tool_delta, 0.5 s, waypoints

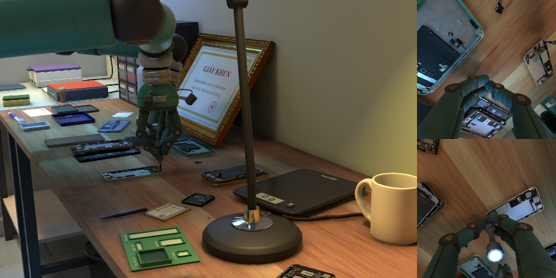R -114 330 1222, 1 100 0, -99 1 11, 3, tips 0 -9 145, 12 9 146, -12 13 145. L -137 353 1381, -20 95 -23, -34 -29 -90, 0, tips 0 6 145, 12 -4 146, -12 -3 146. Base. Camera 391, -1 25 97, 100 2 0

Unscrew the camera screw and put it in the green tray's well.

R497498502500500383497t500521489i500490496m500478490 L500500500t500498499i500502499m500502500 B500500500
